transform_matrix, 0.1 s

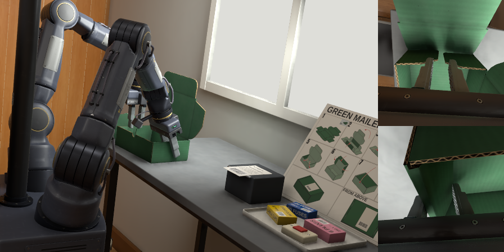R 487 102 31, 42 5 -90, -9 100 1, 36. L 448 297 70, 1 0 -100, 100 10 1, 24. Base. Camera -485 -1507 524, 52 82 -21, 85 -51 13
right matrix: -0.901 -0.095 0.424 0.487 -0.080 0.995 0.053 0.102 -0.427 0.014 -0.904 0.031; gripper: 0.036
left matrix: -0.097 0.995 0.006 0.448 0.995 0.096 0.002 0.297 0.001 0.006 -1.000 0.070; gripper: 0.024
base: 0.000 0.000 0.000

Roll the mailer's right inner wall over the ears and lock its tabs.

right matrix: -0.904 -0.095 0.418 0.487 -0.083 0.995 0.047 0.098 -0.421 0.008 -0.907 0.021; gripper: 0.026
left matrix: -0.096 0.995 -0.002 0.447 0.995 0.096 0.000 0.297 0.000 -0.001 -1.000 0.061; gripper: 0.027
